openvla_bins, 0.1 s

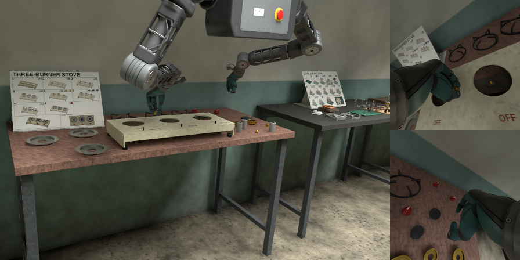R 207 -214 1948, -6 96 27, -25 -27 93, 16, tips 17 25 106, 17 69 107, 6 43 75, -10 41 66. L -183 -86 1581, -6 96 28, 73 23 -64, 6, tips 15 -36 124, 24 -56 125, 6 -58 125, -10 -43 55. Base. Camera 490, 6 -96 -27

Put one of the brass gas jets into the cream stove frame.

128 128 128 128 128 128 42 128 128 128 128 128 128 128 128 128 128 128 128 122 129 127 129 114 124 0 128 128 128 128 128 128 128 128 128 128 128 128 128 128 128
